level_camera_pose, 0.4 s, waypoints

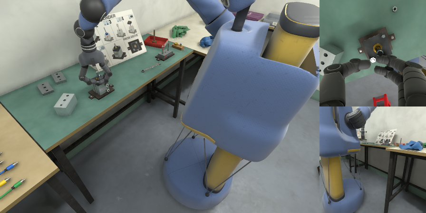R -292 530 714, 0 100 0, 90 0 43, 9, tips 0 -17 158, 15 16 160, -15 14 160. Base. Camera 1420, 3 69 72, 100 -4 0
R427633429500600500590500543009t500500500i500500500m500500500 B500500500

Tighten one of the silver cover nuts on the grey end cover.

R427633429499600500571501570004t500501500i500497500m500495500
